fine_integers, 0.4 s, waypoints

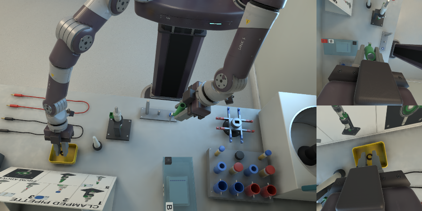R 538 -464 823, 49 0 -87, -1 -100 -1, 19. L 460 -34 1107, -1 -43 -90, -100 1 0, 29. Base. Camera 830 -137 1809, -48 4 -88, -6 99 8
53813,-46407,82326,-30298,149,-8018,1858,46040,-3364,110653,19603,-19887,4407,2905,0,0,0

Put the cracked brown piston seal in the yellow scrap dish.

53916,-46463,80399,-30374,161,-7975,8,46040,-3315,110657,19645,-19920,4380,0,-51,16,0
